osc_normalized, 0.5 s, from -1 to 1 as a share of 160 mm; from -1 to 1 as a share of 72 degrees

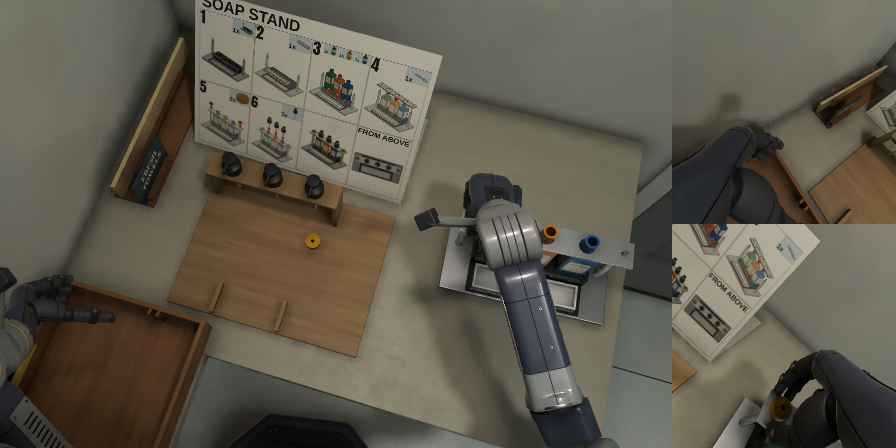R 555 -264 144, -1 -1 -100, 100 -5 -1, 29, tips 15 25 124, 24 68 125, 6 68 126, -10 40 61, -21 40 55. L 340 303 197, 36 -56 -75, -44 -81 39, 96, tips 15 12 123, 21 -106 124, 4 -106 125, -13 -107 122, -28 -104 102. Base. Camera 173 -94 1072, 35 5 -94, 11 -99 -1

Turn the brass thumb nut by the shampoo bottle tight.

[-0.002, -0.004, -0.007, 0.001, -0.001, 0.757, 0.41, 0.000, 0.000, 0.000, 0.000, 0.000, 0.000, 0.000, 0.000, 0.000, 0.000, -0.001, 0.011, -0.003, -0.002, 0.020, 0.001, -0.002, 0.000, 0.000, 0.000, 0.000, -1.00, 0.000, 0.000, 0.000, 0.000, 0.000, 0.000, 0.000, 0.000, 0.000, 0.000, 0.000, 0.000, 0.000, 0.000, 0.000, 0.000, 0.000, 0.000]
